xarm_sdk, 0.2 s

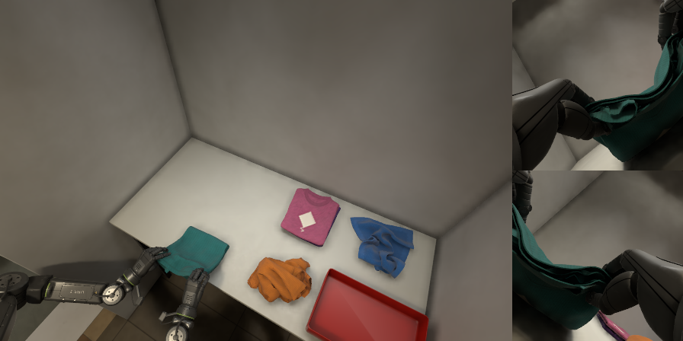R 570 49 87, 81 27 -53, 50 16 85, 4, tips 14 32 103, 17 49 106, 4 49 105, -11 43 102, -24 44 92. L 558 198 86, 84 -14 -52, -52 9 -85, 3, tips 13 -29 106, 20 -44 106, 2 -45 107, -11 -38 102, -23 -40 92. Base. Camera 419 -300 1069, 52 34 -78, 54 -84 -1
right.set_servo_cartesian([569.9, 49.4, 87.3, 121.8, -0.3, 108.2])
right.set_gripper_position(43)
right.move_thumb(13.8, 32.2, 103.4)
right.move_index(17.4, 48.7, 105.6)
right.move_middle(3.6, 49.0, 105.3)
right.move_ring(-11.0, 43.2, 102.4)
right.move_little(-23.5, 43.8, 91.6)
left.set_servo_cartesian([558.1, 198.3, 86.1, -121.6, 0.0, -99.5])
left.set_gripper_position(29)
left.move_thumb(13.4, -29.4, 106.0)
left.move_index(19.7, -44.1, 106.2)
left.move_middle(2.4, -45.3, 106.9)
left.move_ring(-10.6, -38.3, 102.4)
left.move_little(-22.8, -39.7, 92.0)
base.move(0.0, 0.0, 0.0)

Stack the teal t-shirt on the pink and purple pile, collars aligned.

right.set_servo_cartesian([580.1, 50.8, 118.1, 128.1, -0.4, 108.2])
right.set_gripper_position(0)
right.move_thumb(15.1, 50.8, 95.1)
right.move_index(16.9, 36.0, 100.3)
right.move_middle(3.9, 42.2, 102.3)
right.move_ring(-10.7, 43.4, 102.5)
right.move_little(-23.5, 43.8, 91.7)
left.set_servo_cartesian([568.8, 198.6, 117.0, -127.9, 0.1, -100.1])
left.set_gripper_position(0)
left.move_thumb(15.9, -58.8, 93.3)
left.move_index(15.7, -27.7, 98.9)
left.move_middle(4.1, -35.9, 102.1)
left.move_ring(-10.3, -38.6, 101.7)
left.move_little(-22.7, -39.7, 92.0)
